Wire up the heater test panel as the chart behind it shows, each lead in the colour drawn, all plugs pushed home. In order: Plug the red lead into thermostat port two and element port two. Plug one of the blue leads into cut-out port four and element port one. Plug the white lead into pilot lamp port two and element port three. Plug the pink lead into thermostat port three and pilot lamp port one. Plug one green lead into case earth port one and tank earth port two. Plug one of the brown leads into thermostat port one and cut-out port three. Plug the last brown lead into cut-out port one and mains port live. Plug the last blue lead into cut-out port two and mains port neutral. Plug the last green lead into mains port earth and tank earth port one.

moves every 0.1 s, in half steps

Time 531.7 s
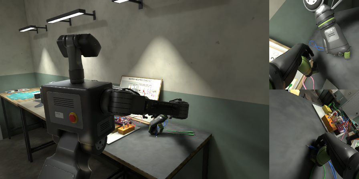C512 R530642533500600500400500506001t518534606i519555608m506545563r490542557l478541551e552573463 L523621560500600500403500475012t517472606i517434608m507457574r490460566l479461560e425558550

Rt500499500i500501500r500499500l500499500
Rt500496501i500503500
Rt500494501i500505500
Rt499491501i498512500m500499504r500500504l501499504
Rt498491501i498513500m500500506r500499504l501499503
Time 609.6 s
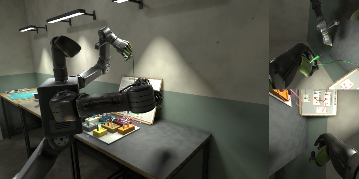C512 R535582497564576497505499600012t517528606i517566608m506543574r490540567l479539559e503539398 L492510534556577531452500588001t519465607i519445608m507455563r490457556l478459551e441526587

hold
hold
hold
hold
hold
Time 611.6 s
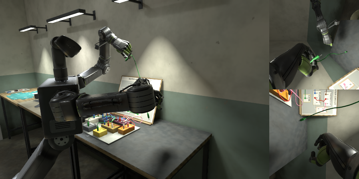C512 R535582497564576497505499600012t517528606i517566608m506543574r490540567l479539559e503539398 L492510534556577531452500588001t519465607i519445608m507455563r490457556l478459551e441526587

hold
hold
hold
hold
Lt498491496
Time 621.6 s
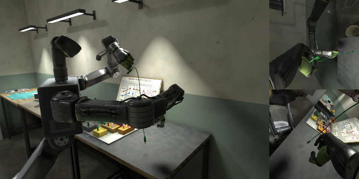C512 R524597468500600501430499571012t517528606i517566608m506543574r490540567l479539559e501549391 L496527489564577508488500599001t517465606i519444608m507455563r490457556l478459551e460533568

L496552501
L496536501
L497534503
L501540507e493530518
L503550511e490536521
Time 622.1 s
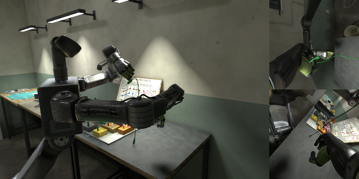C512 R524597468500600501430499571012t517528606i517566608m506543574r490540567l479539559e501549391 L496540490564577508488500599001t517465606i519444608m507455563r490457556l478459551e460541572

L503560514e487544524
L507564524
L514562534
L525550549
L533538566
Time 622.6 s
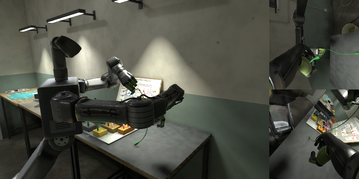C512 R524597468500600501430499571012t517528606i517566608m506543574r490540567l479539559e501549391 L501557498563577508487500599001t517465606i519444608m507455563r490457556l478459551e453555581

L537532576
L539532577
L540534576
L539536575499500501500
L539542575499498504500
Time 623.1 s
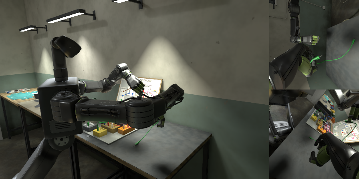C512 R524597468500600500430499571012t517528606i517566608m506543574r490540567l479539559e501549391 L511567519563577508488500599001t517465606i519444608m507455563r490457556l478459551e441564590

L539550572499498507500
L536556569499500510500
L535562565499500513500
L535568562499500516500
L533570561499500518500
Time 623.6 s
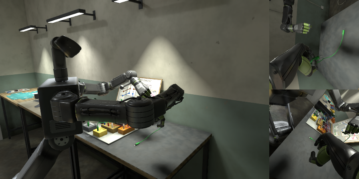C512 R524597468500600500430500571012t517528606i517566608m506543574r490540567l479539559e501549391 L521584538554584507487500599001t517465606i519444608m507455563r490457556l478459551e435571592

L530568558499500518500
L527562552499500516500
L519548538500500511500
L512530523501500507500
L504514513
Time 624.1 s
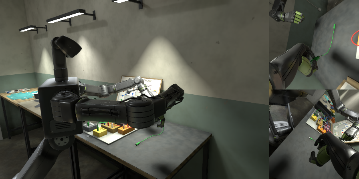C512 R524597469500600500430500571012t517528606i517566608m506543574r490540567l479539559e501549391 L527599550543590505488500599001t517465606i519444608m507455563r490457556l478459551e438575589

L500502503500498500500
hold
hold
L497496500
hold
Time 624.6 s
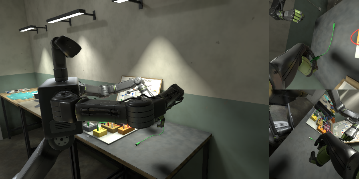C512 R524597468500600500430500571012t517528606i517566608m506543574r490540567l479539559e501549391 L528601551542591505487500599001t517465606i519444608m507455563r490457556l478459551e438575589

L499496499
hold
L499496499
L499496499
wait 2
R492510511500498500500
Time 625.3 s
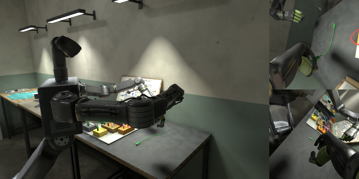C512 R524597469500600500430500571012t517528606i517566608m506543574r490540567l479539559e501549391 L528600551542591505487500599001t517465606i519444608m507455563r490457556l478459551e438575589

R482524527
R472540546499496499500
R465552558499496499500
R461560565500494500500e513526544
R461560565e513526549
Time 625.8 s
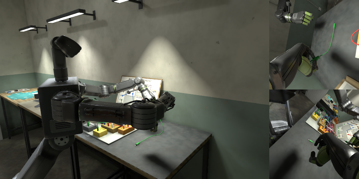C512 R515611483500600500427500568012t517528606i517566608m506543574r490540567l479539559e504554399 L528600551542591505487500599001t517465606i519444608m507455563r490457556l478459551e438575589

R460562567501494499500e512528554
R461562565501494499500e509532556
R462558561500496500500e506532557
R467552557500496500500e503530557
R474540541e502522544
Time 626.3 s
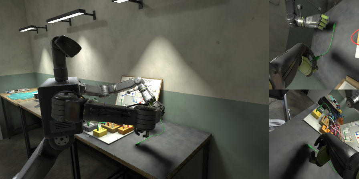C512 R505627500500600499424500565012t517528606i517566608m506543574r490540567l479539559e506563415 L528600551542591505487500599001t517465606i519444608m507455563r490457556l478459551e438574589

R483522526501498499500e500516528
R490510513e499510513
hold
hold
hold
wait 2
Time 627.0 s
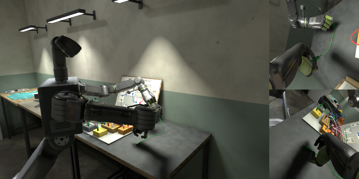C512 R503629503500600500423500564012t517528606i517566608m506543574r490540567l479539559e506564418 L528600551542591505487500599001t517465606i519444608m507455563r490457556l478459551e438574589

R500496494 L499498496
hold
hold
hold
R493518504500498500500
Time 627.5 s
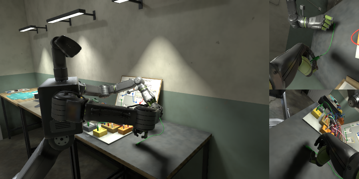C512 R504629502500600500423500564012t517528606i517566608m506543574r490540567l479539559e506564418 L528600551542591505487500599001t517465606i519444608m507455563r490457556l478459551e438575589

R485538510500496500500 L499498499
R485548510500496500500
R490546507
R493538501
R496526499
